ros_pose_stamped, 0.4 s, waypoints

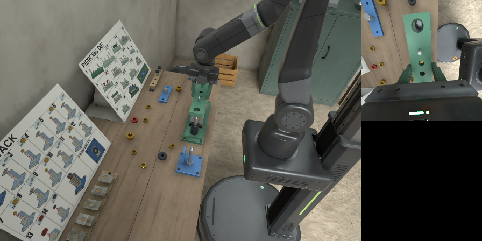R 373 -121 162, 0 1 -100, -100 7 0, 50. Base. Camera 381 665 775, 6 -71 -70, -99 -14 6
pose: {position: {x: 0.3733, y: -0.1209, z: 0.1619}, orientation: {x: -0.683, y: 0.730, z: 0.003, w: 0.003}}
gripper: {position: 0.0500}
base: {forward: 0.0000, left: 0.0000, turn_left: 0.000}

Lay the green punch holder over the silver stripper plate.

pose: {position: {x: 0.3709, y: -0.1359, z: 0.1401}, orientation: {x: -0.681, y: 0.732, z: 0.001, w: -0.002}}
gripper: {position: 0.0393}
base: {forward: 0.0000, left: -0.0002, turn_left: -0.001}
